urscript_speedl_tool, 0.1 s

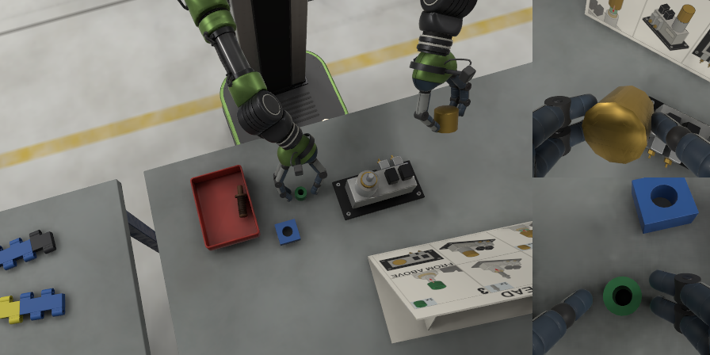R 18 1021 328, 7 83 -56, -99 0 -13, 46, tips 0 -32 146, 12 31 147, -12 31 146. L 314 832 421, 38 79 -48, -79 0 -62, 41, tips 0 31 145, 12 -27 145, -12 -28 145. Base. Camera 1044, -6 94 34, 100 6 0

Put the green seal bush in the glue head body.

speedl(in_tool([0.000, 0.000, 0.000, 0.00, 0.00, 0.00]), a=5) # right
rq_move(210) # right
set_thumb([0.000, 0.024, 0.000]) # right
set_index([0.000, -0.023, 0.000]) # right
set_middle([0.000, -0.020, 0.000]) # right
speedl(in_tool([0.000, 0.000, 0.000, 0.00, 0.00, 0.00]), a=5) # left
rq_move(201) # left
set_thumb([0.000, 0.000, 0.000]) # left
set_index([0.000, 0.000, 0.000]) # left
set_middle([0.000, 0.000, 0.000]) # left
set_base([0.000, 0.000, 0.00])
